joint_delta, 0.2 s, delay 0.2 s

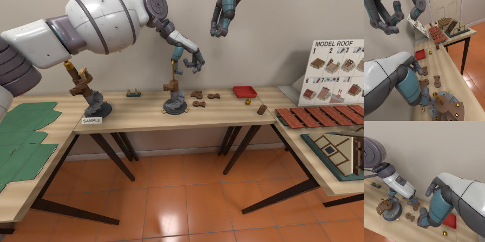R joints 150 49 -94 98 -86 74 -124, 789 -164 304, -16 26 -95, 99 2 -16, 26, tips 24 26 134, 25 90 136, 9 55 93. L joints 129 25 -85 77 117 -69 -27, 801 -67 159, -18 -3 -98, -18 98 1, 26, tips 24 -26 133, 25 -91 136, 9 -54 93. Torso joints 285. Base. Camera 255 -5 433, 68 -4 -73, -6 -100 0

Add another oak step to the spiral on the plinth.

R500500500500500500500501t500500500i500500500m500500500 L522485446541414627729501t500500500i500500500m500500500 B500500500
